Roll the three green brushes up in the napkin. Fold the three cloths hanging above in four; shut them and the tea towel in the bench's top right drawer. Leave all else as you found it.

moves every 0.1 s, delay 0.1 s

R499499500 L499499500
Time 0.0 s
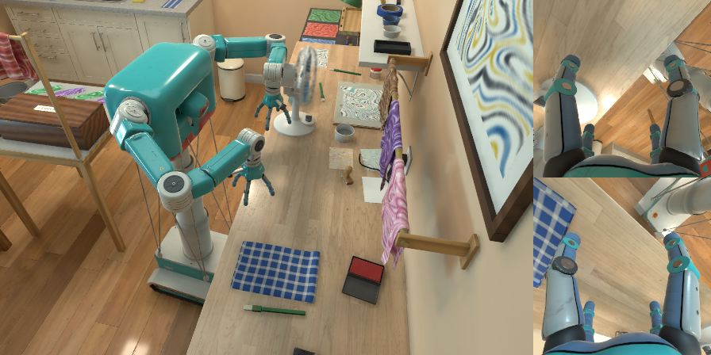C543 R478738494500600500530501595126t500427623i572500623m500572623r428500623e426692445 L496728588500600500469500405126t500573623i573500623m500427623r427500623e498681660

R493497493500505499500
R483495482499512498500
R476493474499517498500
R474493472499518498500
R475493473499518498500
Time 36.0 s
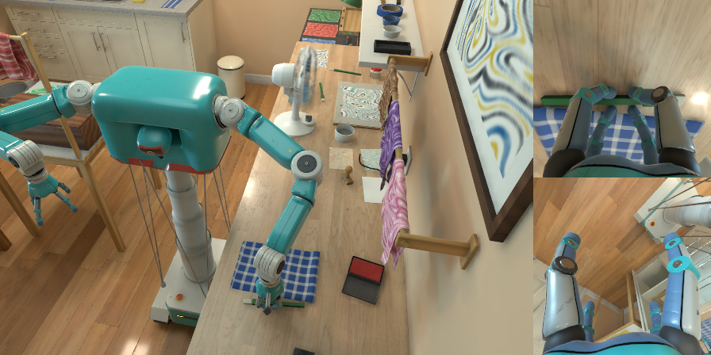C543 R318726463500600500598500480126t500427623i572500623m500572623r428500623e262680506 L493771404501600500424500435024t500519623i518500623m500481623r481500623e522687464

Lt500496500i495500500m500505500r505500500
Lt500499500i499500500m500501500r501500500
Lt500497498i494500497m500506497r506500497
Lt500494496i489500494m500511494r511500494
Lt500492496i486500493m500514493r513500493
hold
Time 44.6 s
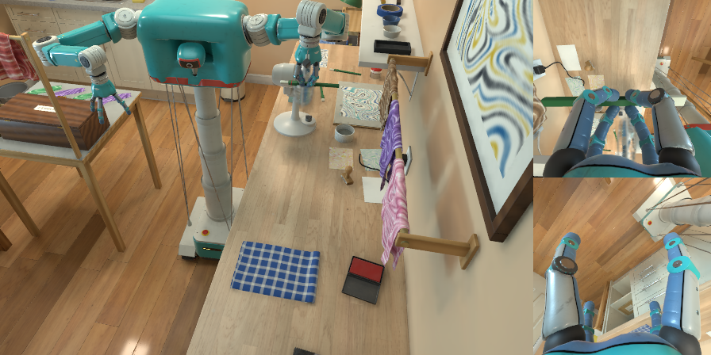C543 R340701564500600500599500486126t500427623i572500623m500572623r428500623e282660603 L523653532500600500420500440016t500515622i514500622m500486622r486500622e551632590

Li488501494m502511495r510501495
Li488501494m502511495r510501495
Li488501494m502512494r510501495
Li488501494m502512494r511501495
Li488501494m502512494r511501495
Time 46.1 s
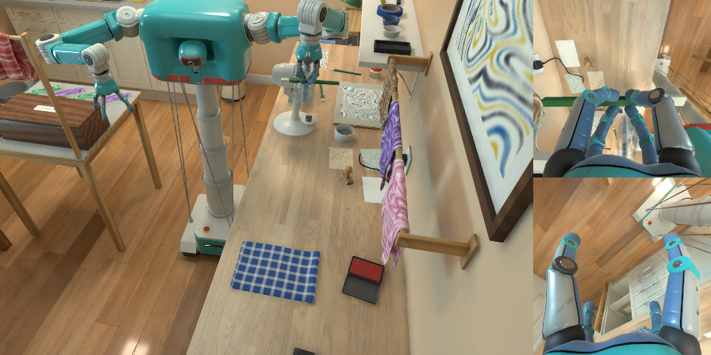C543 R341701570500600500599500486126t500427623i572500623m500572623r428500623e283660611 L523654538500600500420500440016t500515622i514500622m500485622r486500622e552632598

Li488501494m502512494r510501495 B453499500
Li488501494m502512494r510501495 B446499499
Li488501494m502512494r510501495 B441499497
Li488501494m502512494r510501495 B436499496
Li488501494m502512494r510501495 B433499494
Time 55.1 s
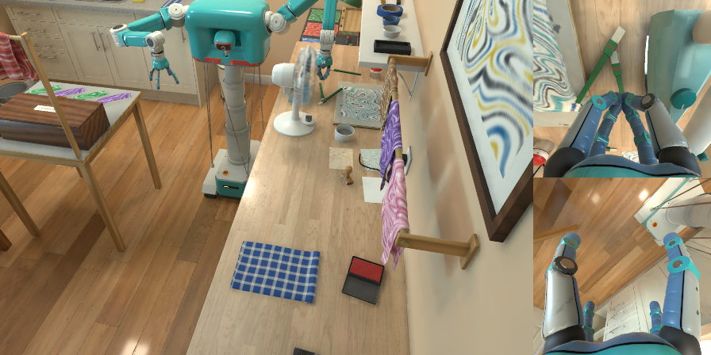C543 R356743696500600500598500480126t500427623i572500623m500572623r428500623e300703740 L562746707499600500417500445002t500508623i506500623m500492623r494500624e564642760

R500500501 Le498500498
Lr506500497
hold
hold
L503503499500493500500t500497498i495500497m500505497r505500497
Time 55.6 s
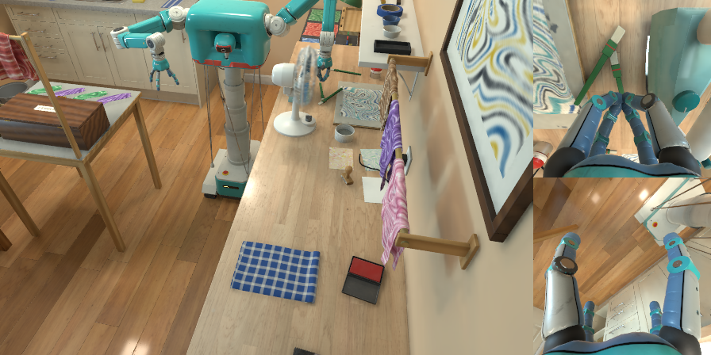C543 R356744697500600500598500480126t500427623i572500623m500572623r428500623e300705740 L562747707499600500417500445002t500508623i507500623m500492624r494500624e562643760

L506506498500487500500t500503499i502500499m500498499r498500499
L507507497500484500500t500511500i512500500m500489500r488500500
L507506497500484500500t500514500i516500500m500485500r483500500
L507506497500484500500m500488500r486500500
L507506497500484500500t500505500i508500500r492500500
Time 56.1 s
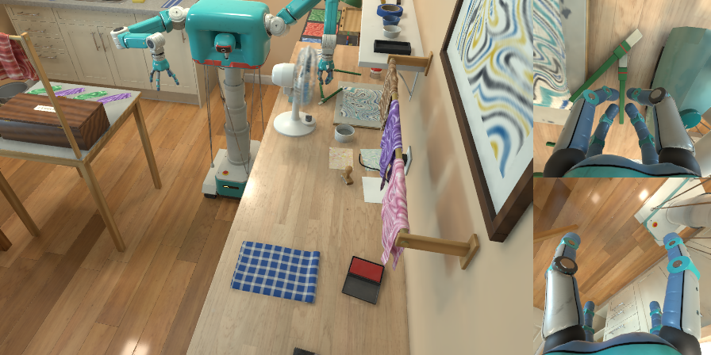C543 R356745697500600500598500480126t500427623i572500623m500572623r428500623e300705740 L565751706499600500433500426024t500520623i517500623m500482623r483500624e564644756

L507506497500484500500i503500500m500498500r497500500
L507506496500484499500
L507507497500484499500t500499500i499500500r501500500
L508507497500484500500
L508506497500484500500m500501500
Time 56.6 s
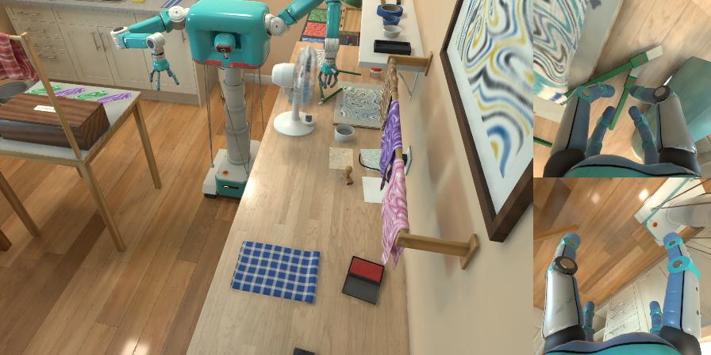C543 R356745697500600500598500480126t500427623i572500623m500572623r428500623e300705740 L568755704500600500458500409030t500522623i522500623m500478623r478500623e565646752

L507506497500484500500t500499500i499500500
L507506497499484500500
L507506497499485500500
L507506497500485500500
L506506498500485500500
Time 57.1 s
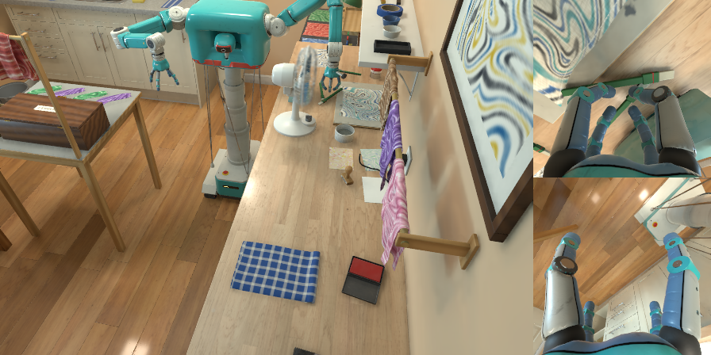C543 R356745697500600500598500480126t500427623i572500623m500572623r428500623e300705740 L572759702500600500486500401028t500521623i521500623m500479623r479500623e567648749

L504504499500490500500
hold
hold
hold
L500504500
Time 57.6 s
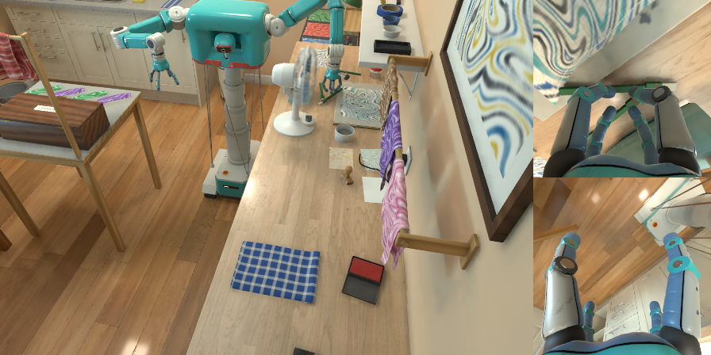C543 R356745697500600500598500480126t500427623i572500623m500572623r428500623e300705740 L574760702500600500498500400028t500521623i521500623m500479623r479500623e568650747

L501509500
L501511500
L501511500
L500511500
L500511500
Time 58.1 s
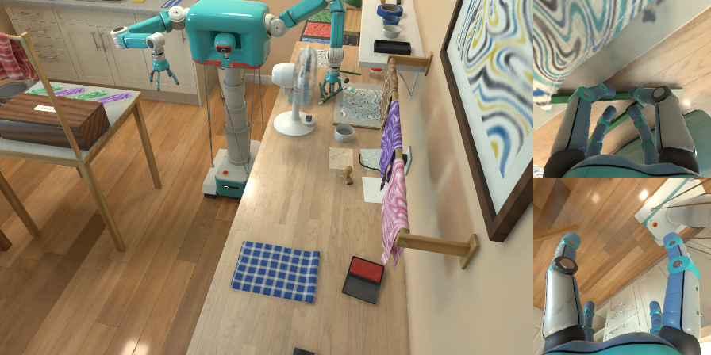C543 R356745697500600500598500480126t500427623i572500623m500572623r428500623e300705740 L574766701500600500497500400028t500521623i521500623m500479623r479500623e570653745

L501511500
L501510500
L500505500
Li502500501
hold
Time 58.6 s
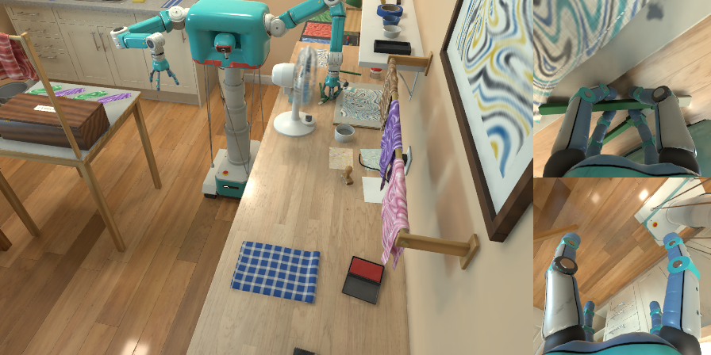C543 R356745697500600500598500480126t500427623i572500623m500572623r428500623e300705740 L574770701500600500497500400028t500521623i518500622m500479623r479500623e572657742

Li504500502
Lt500496500i499500501m500504500r505500499
Li498500501r506500500
Lt500496500i497500501m500505500
Lt500496500i496500500m500505500r505500500
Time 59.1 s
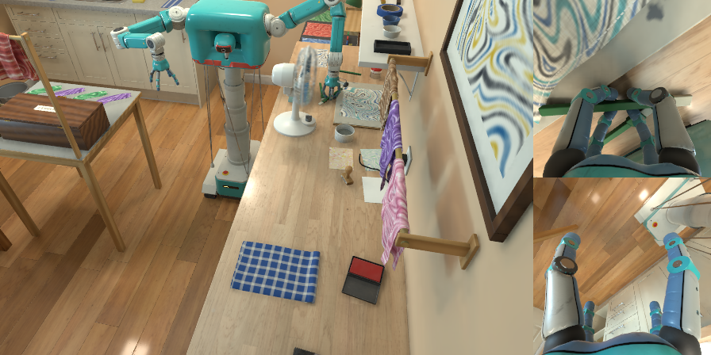C543 R356745697500600500598500480126t500427623i572500623m500572623r428500623e300705740 L574770701500600500497500400022t500517623i516500623m500482623r483500623e572657742

L500500501t500497500i496500500m500505500r501500499
Lt500501500i495500500m500505500
Li496500500m500505500r499500500
Li495500500m500505500
Li495500500m500506500
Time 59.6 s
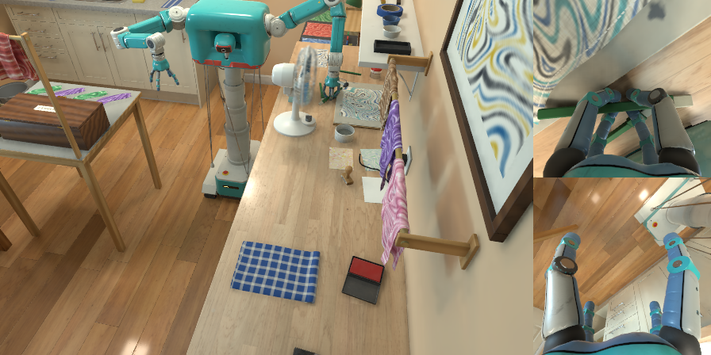C543 R356745697500600500598500480126t500427623i572500623m500572623r428500623e300705740 L574771701500600500497500400015t500517623i511500623m500488623r484500623e572657742

Li495500500m500506500
Li494500500m500506500
Lt500498499i497500498m500504498r503500499
Lt500494498i492500495m500508495r508500497
Lt500491496i487500491m500513491r513500494
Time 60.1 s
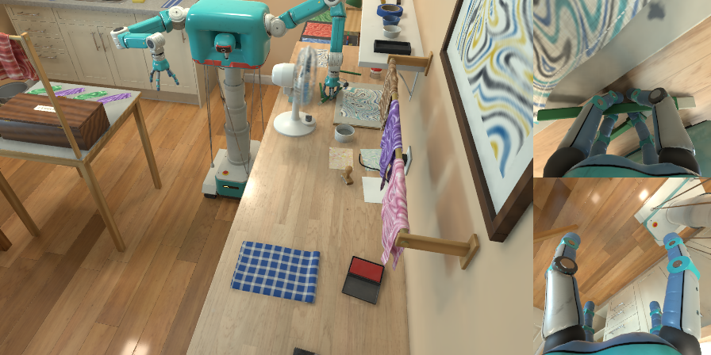C543 R356745697500600500598500480126t500427623i572500623m500572623r428500623e300705740 L574771701500600500497500400010t500516623i507500624m500493624r485500623e572657742

Lt500492496i487500491m500514491r512500494
Li487500492
Lt500497499
Lt500502503i497500501m500503500r498500503
hold
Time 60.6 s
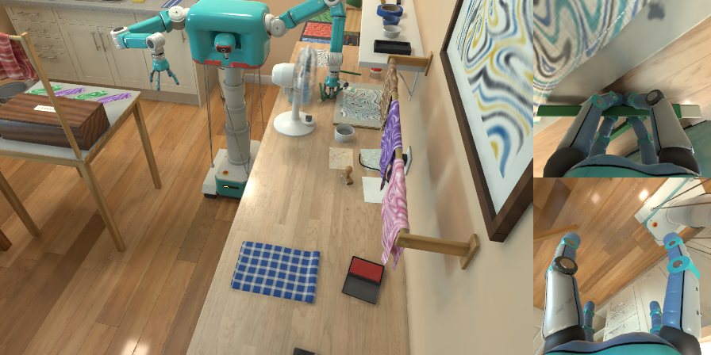C543 R356745697500600500598500480126t500427623i572500623m500572623r428500623e300705740 L574771701500600500497500400002t500509620i506500622m500494623r493500620e572657742

Lt500500502r500500503
Lt500497501r503500501
L500498500t500496500r504500500
L500494500t500495500r506500500
L501488500t500498498i492500496m500508496r505500497
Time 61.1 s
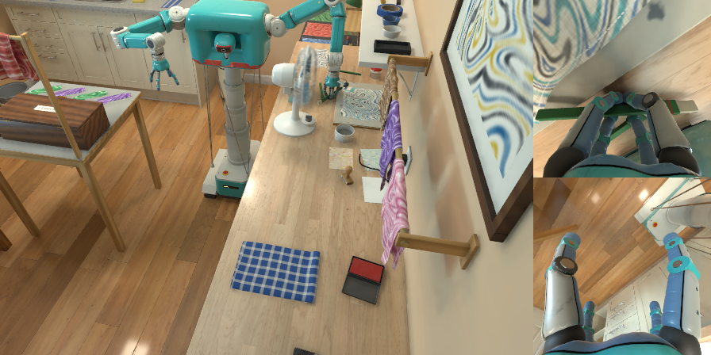C543 R356745697500600500598500480126t500427623i572500623m500572623r428500623e300705740 L574770701500600500497500400004t500509623i507500625m500492625r492500624e572657742

L503485499t500495496i486500493m500513493r509500494
L504485498t500492494i482500489m500518489r513500490
L507485496t500490495m500519489r514500491
L509485494t500491496r513500493
L511485492
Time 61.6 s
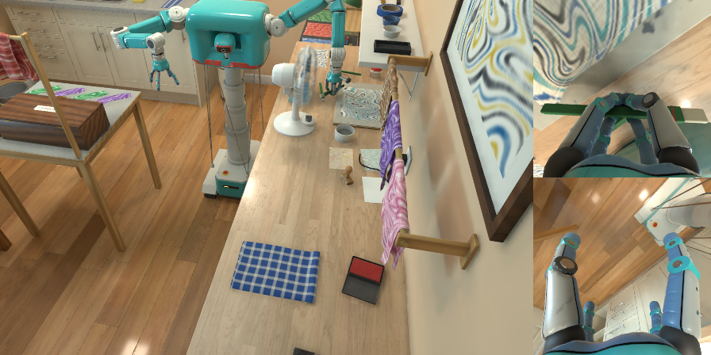C543 R356745697500600500598500480126t500427623i572500623m500572623r428500623e300705740 L576763700500600500497500400001t500507622i505500624m500493625r494500622e570653745

L513486490500501500500
L515489489500508500500
L516493488500515500500
L517495487500518500500
L517497487500518500500
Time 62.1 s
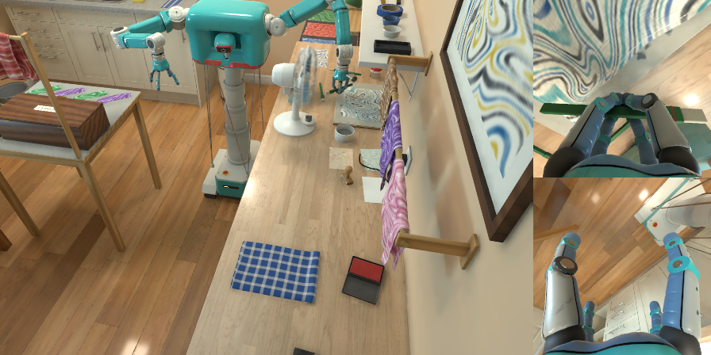C543 R356745697500600500598500480126t500427623i572500623m500572623r428500623e300705740 L584758694500600500483500401001t500507622i505500624m500493625r494500623e571654746

L517498487500518499500
L517498487500518499500
L518498486500518500500
L518498486500518500500
L517498486499519500500
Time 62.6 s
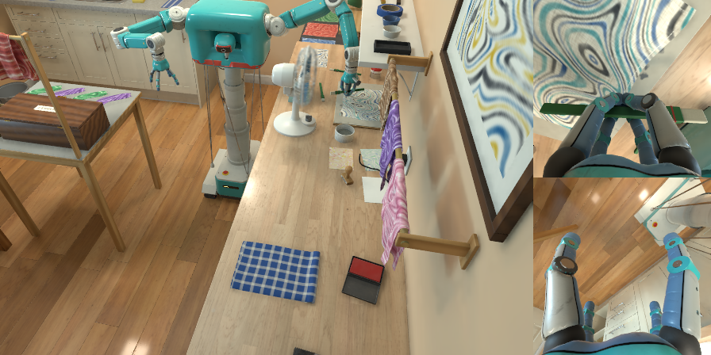C543 R356745697500600500598500480126t500427623i572500623m500572623r428500623e300705740 L593757686500600501451501413001t500507622i505500624m500493625r494500623e574661743

L517498486499519499500
L517499487500518499500
L517499487500518500500
L516500488500518500500
L515501489500517500500
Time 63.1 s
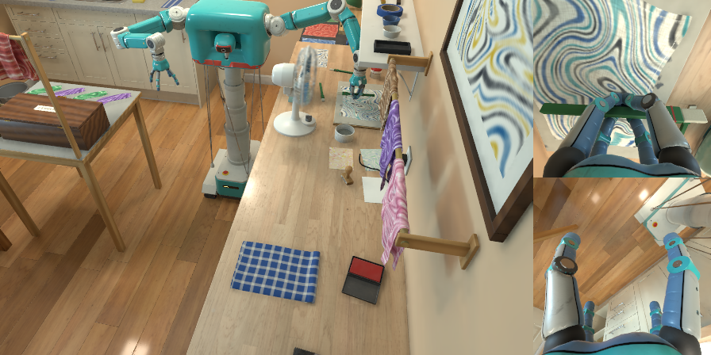C543 R356745696500600500598500480126t500427623i572500623m500572623r428500623e300705740 L603757679500600500425500434001t500507622i505500624m500493625r494500623e577668738

L513502491500511499500
L512503492
L510505493
L508506494
L508506495
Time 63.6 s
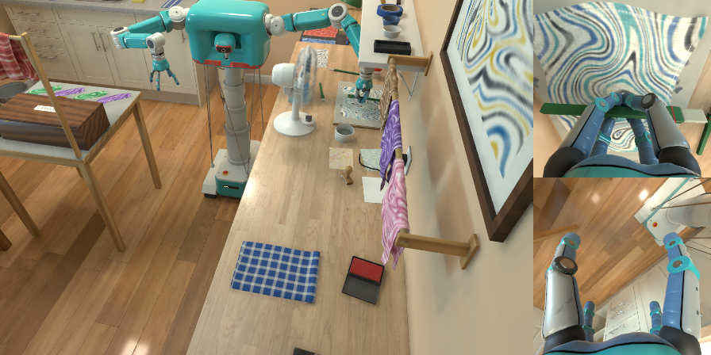C543 R356745697500600500598500480126t500427623i572500623m500572623r428500623e300705740 L609760674501600500417501445001t500507622i505500624m500493625r494500623e578676733

L508505496
L505503497
hold
hold
hold
L500503499
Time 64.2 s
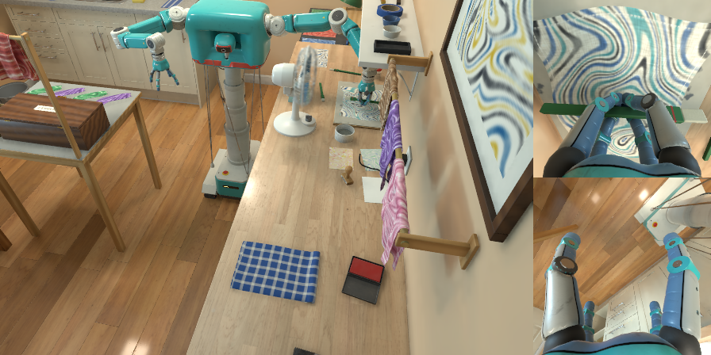C543 R356745696500600500598500480126t500427623i572500623m500572623r428500623e300705740 L611762672501600500417501445001t500507622i505500624m500493625r494500623e579680731

L500508498
L499510497
L499508497
L499505499
L500501500
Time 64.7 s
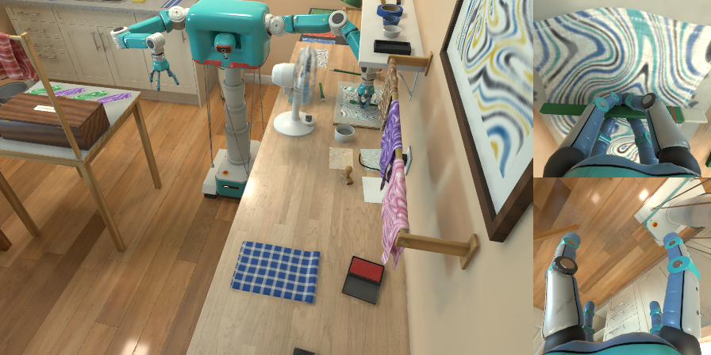C543 R356745696500600500598500480126t500427623i572500623m500572623r428500623e300705740 L611766671501600500417501445001t500507622i505500624m500493625r494500623e579683729

hold
hold
Li484500490m500518490
Lt500497497i491500493m500510493r506500495
Lt500506500i505500498m500497497r495500499
Lt500512501i514500499m500487499r486500501
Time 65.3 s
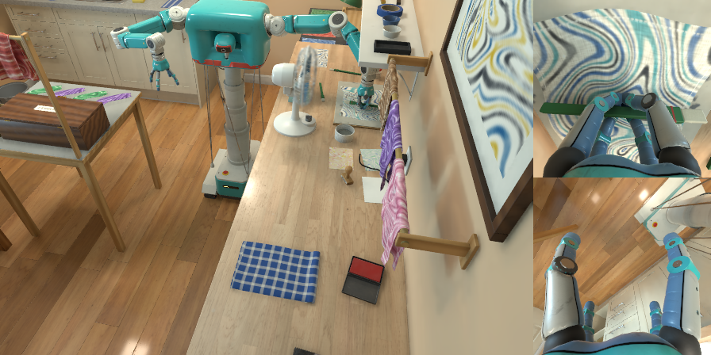C543 R356745696500600500598500480126t500427623i572500623m500572623r428500623e300705740 L611767670501600500417501445002t500508622i506500624m500493624r494500622e579684729

Lt500512501i514500500m500487499r486500501
Lr490500501
hold
hold
hold
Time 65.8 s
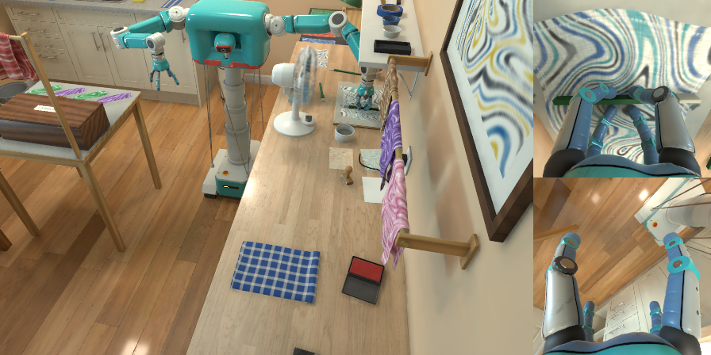C543 R356745696500600500598500480126t500427623i572500623m500572623r428500623e300705740 L611767671501600500417501445027t500521623i520500623m500480623r480500623e579684729

hold
L500491501
L498483503
L495480505
L492483508500500501500
L489487512500499501500
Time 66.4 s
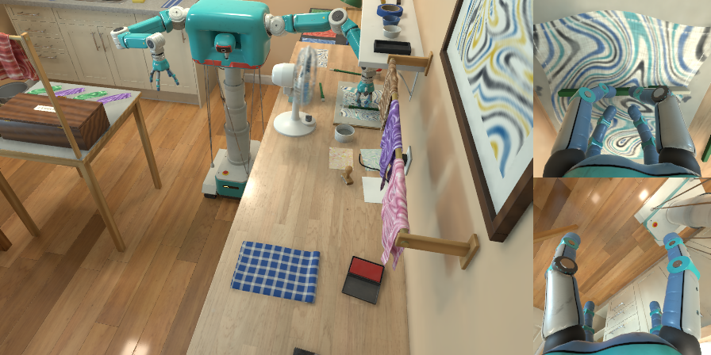C543 R356745696500600500598500480126t500427623i572500623m500572623r428500623e300705740 L610761671501600500417501444028t500521623i520500623m500479623r480500623e578680731

L484491516500497500500
L479493521500496500500
L477494524500496500500
L476496525500497501500
L475497526500497501500
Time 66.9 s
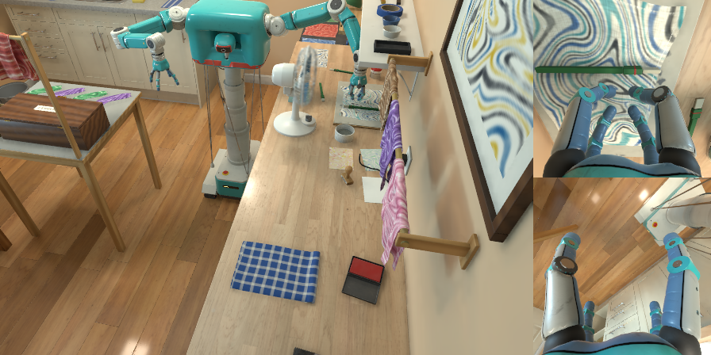C543 R356745697500600500598500480126t500427623i572500623m500572623r428500623e300705740 L601757680501600500420501440028t500521623i520500623m500479623r480500623e576667739

L475497526500496500500e492479517
L474496526500496500500
L474496525500496501500
L475497526501496500500
L475497526501497500500
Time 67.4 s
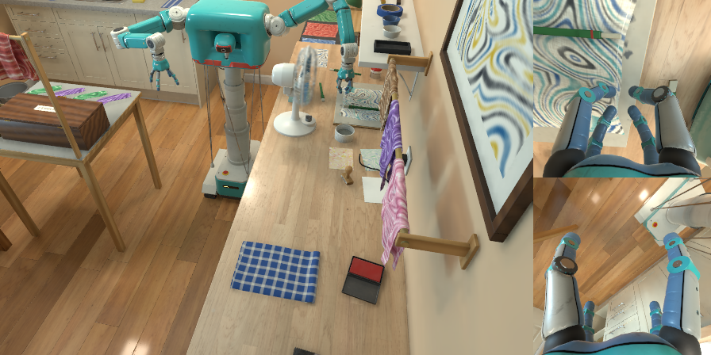C543 R356745697500600500598500480126t500427623i572500623m500572623r428500623e300705740 L587755694500600500424500435028t500521623i520500623m500479623r480500623e571655748

L475498525500497501500
L476500524500496501500
L478502522500496500500
L481505519
L483508517
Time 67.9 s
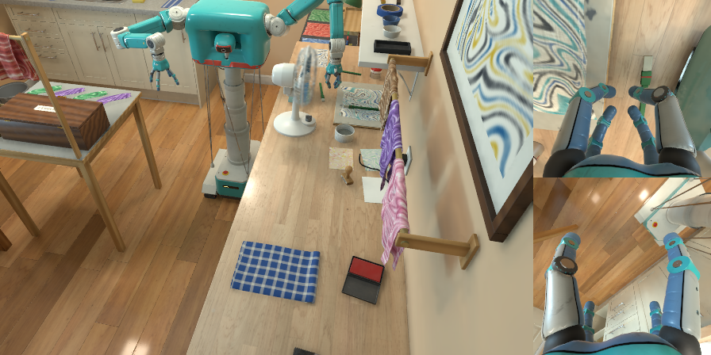C543 R356745697500600500598500480126t500427623i572500623m500572623r428500623e300705740 L574755707500600500428500430028t500521623i520500623m500479623r480500623e565646752

L485510515
L486512513
L487514512
L489514511
L493508507
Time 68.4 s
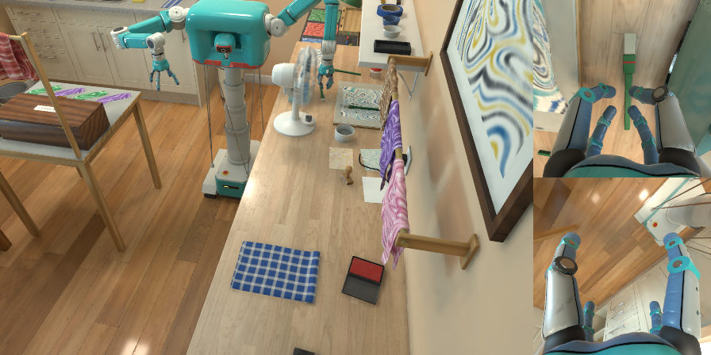C543 R356745697500600500598500480126t500427623i572500623m500572623r428500623e300705740 L566762714500600500429500430028t500521623i520500623m500479623r480500623e563644749

L497502503
hold
hold
L500504500
L500509501
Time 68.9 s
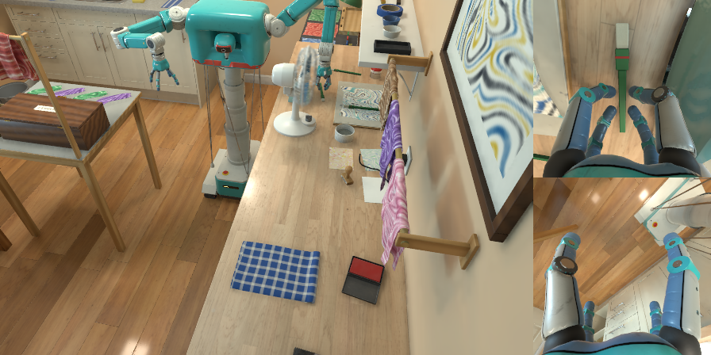C543 R356745697500600500598500480126t500427623i572500623m500572623r428500623e300705740 L564764716500600500429500430028t500521623i520500623m500479623r480500623e564645748

L500511501
L501510500
L500510500
L500509500
L500505500
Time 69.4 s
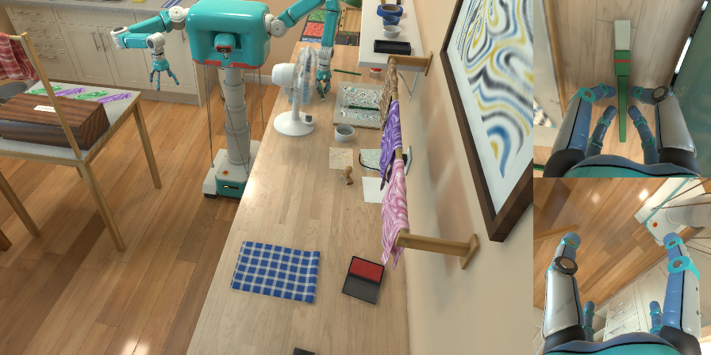C543 R356745697500600500598500480126t500427623i572500623m500572623r428500623e300705740 L564770716500600500429500430028t500521623i520500623m500479623r480500623e567649744

hold
Li501500500
hold
Lt500496500i496500500m500503500r503500500
Lm500504500r504500500
Lt500495500i495500500m500504500
Lt500495500i495500500m500504500r504500500
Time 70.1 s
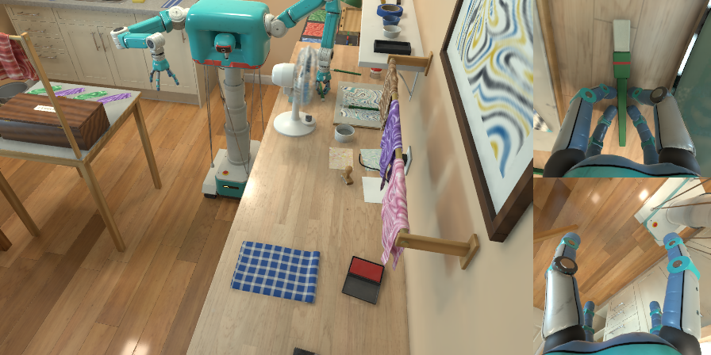C543 R356745697500600500598500480126t500427623i572500623m500572623r428500623e300705740 L564771716500600500429500430023t500518623i518500623m500481623r482500623e567650743

Lt500495500i499500500m500504500r504500500
Lt500499500i498500500m500501500r501500500
Lt500496497i493500496m500506497r505500497
Lt500493496i488500494m500511494r510500495
Lt500491495i486500493m500513493r512500494
hold
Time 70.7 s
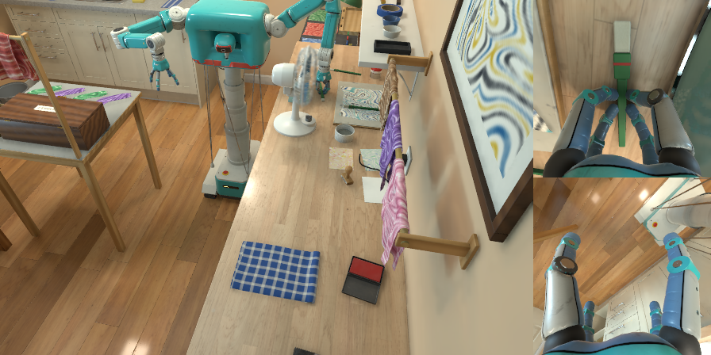C543 R356745697500600500598500480126t500427623i572500623m500572623r428500623e300705740 L564771716500600500429500430017t500515623i515500623m500485622r485500622e567650743

Lm500511495
Li488500494
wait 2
L501496502
L501492502
L500489500
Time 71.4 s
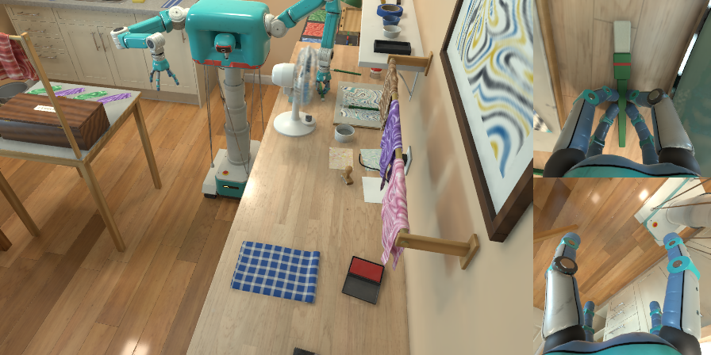C543 R356745696500600500598500480126t500427623i572500623m500572623r428500623e300705740 L564771716500600500429500430016t500515622i515500622m500485622r485500622e567650743

L500488499
L502489499
L505489498
L507488496
L508488495
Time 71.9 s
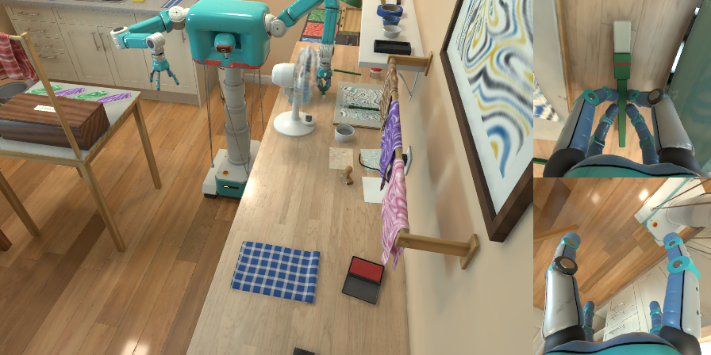C543 R356745696500600500598500480126t500427623i572500623m500572623r428500623e300705740 L565766715500600500429500430016t500515622i515500622m500485622r485500622e565646746

L510488493
L512488491
L513489490
L514491489500499500500
L514493489500492500500
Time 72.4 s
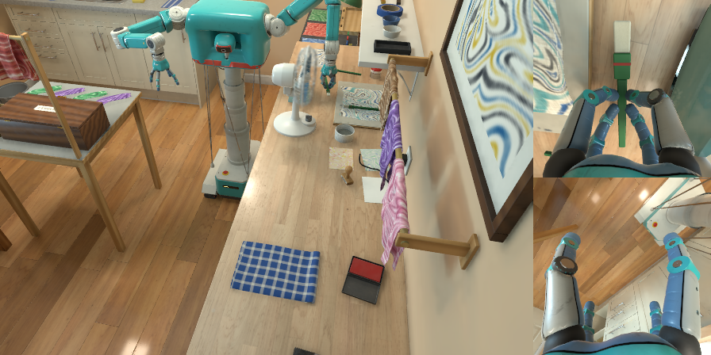C543 R356745697500600500598500480126t500427623i572500623m500572623r428500623e300705740 L571760711500600500429500430016t500515622i515500622m500485622r485500622e564645750

L515494488500485500500
L516496487500482500500
L516497487500482500500
L516498487499482500500
L516498487499482500500
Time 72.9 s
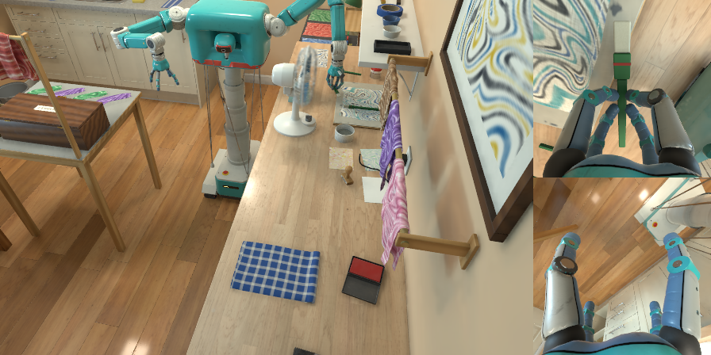C543 R356745697500600500598500480126t500427623i572500623m500572623r428500623e300705740 L579758704500600500448500415016t500515622i515500622m500485622r485500622e566648749

L516498486500482500500
L516498486500481500500
L516498487500481500500
L516498487500482500500
L516498487500482500500
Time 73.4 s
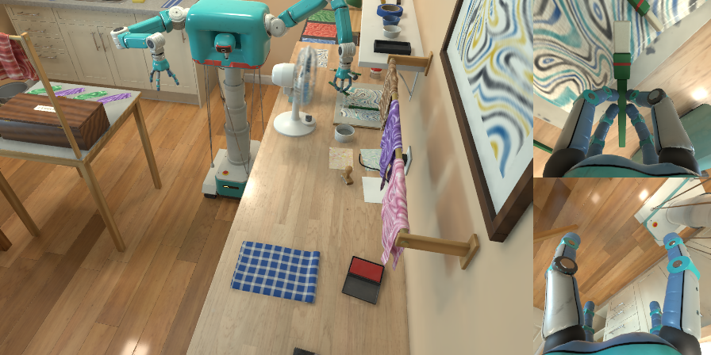C543 R356745696500600500598500480126t500427623i572500623m500572623r428500623e300705740 L587757697500600500480500402016t500515622i515500622m500485622r485500622e569652745

L516498486500482500500
L516498486500482500500
L516498487499481500500
L516499487499481500500
L516499487500482500500
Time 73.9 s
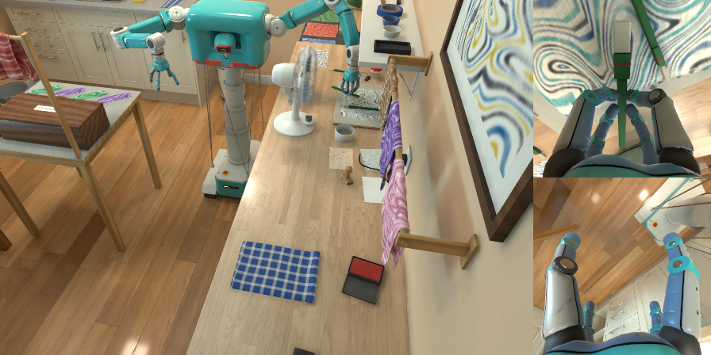C543 R356745696500600500598500480126t500427623i572500623m500572623r428500623e300705740 L596757689500600500515500401016t500515622i515500622m500485622r485500622e572658742

L516498487500482500500
L516498487500482500500
L515499487500482500500
L514501489500483500500
L513503490500489499500
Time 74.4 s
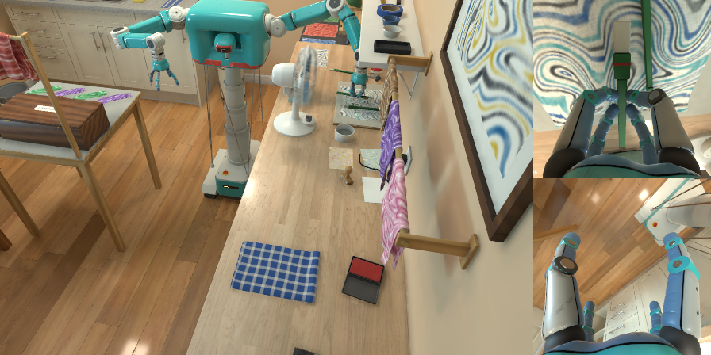C543 R356745697500600500598500480126t500427623i572500623m500572623r428500623e300705740 L604757682500600500547500412016t500515622i515500622m500485622r485500622e576666738

L513503490i488501494r511501494
L512504491
L511505492
L510507493
L509506494i488501494m501510495r511501495
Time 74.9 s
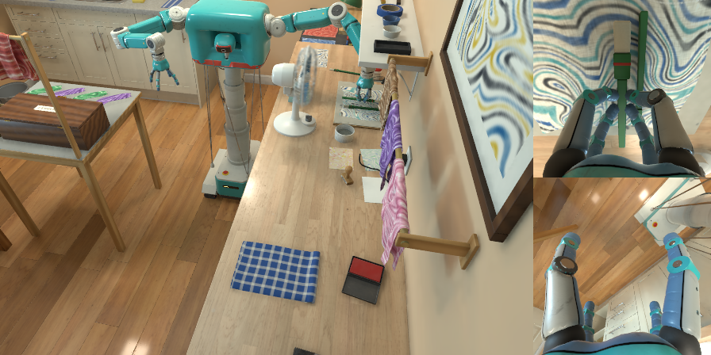C543 R356745696500600500598500480126t500427623i572500623m500572623r428500623e300705740 L611759677500600500555500417016t500515622i515500622m500485622r486500622e578676734

L505503496i488501494m501510495r511501495
Li488501494m501510495r511501495
L500499501i488501494m501510495r511501494
Li488501494m501510495r511501494
Li488501494m501510495r511501494
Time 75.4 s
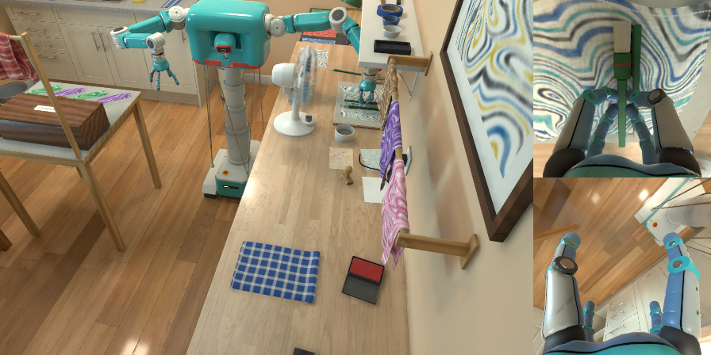C543 R356745697500600500598500480126t500427623i572500623m500572623r428500623e300705740 L613761675501600500555500417016t500515622i515500622m500485622r485500622e579680733

L500502500i488501494m501510495r511501495
L500505499500500501500i488501494m501510495r511501495
L500507498i488501494m501510495r511501495
L501507498i488502494m501510495r511502494
Li488502494m501510495r511502494
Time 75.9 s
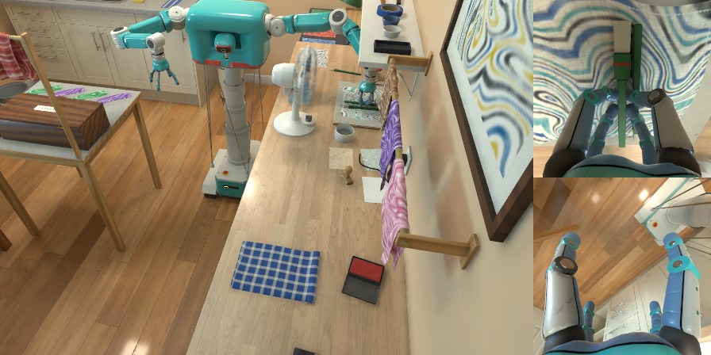C543 R356745696500600500598500480126t500427623i572500623m500572623r428500623e300705740 L613764674500600500555500417016t500515622i515500622m500485622r485500622e579682732

L500500501i488502494m501510495r511502494
Li488502494m501510495r511502495
Li488502494m501510495r511502495
Lt500494497i491501496m501508496r508501496
Lt500498499i497500499m500503499r503500499
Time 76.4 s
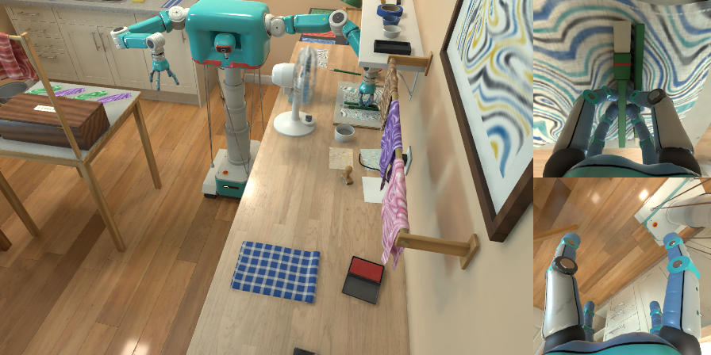C543 R356745697500600500598500480126t500427623i572500623m500572623r428500623e300705740 L614765674500600500555500417016t500514622i515500622m500485622r485500622e579683732

Lt500501500i501500500m500499500r499500500
Lt500502500i502500500m500498500r498500500
Lt500503500i503500500m500497500r497500500
hold
hold
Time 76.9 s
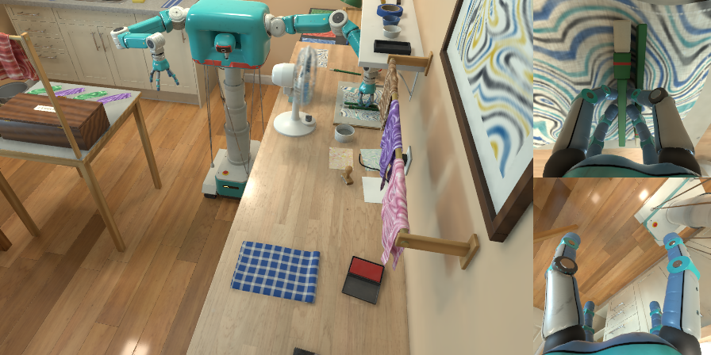C543 R356745696500600500598500480126t500427623i572500623m500572623r428500623e300705740 L614765674500600500555500417021t500517623i517500623m500483622r483500622e579683732

Lt500501500i502500500
Lt500501500m500499500r499500500
Lt500502500m500498500r498500500
Li501500500
hold
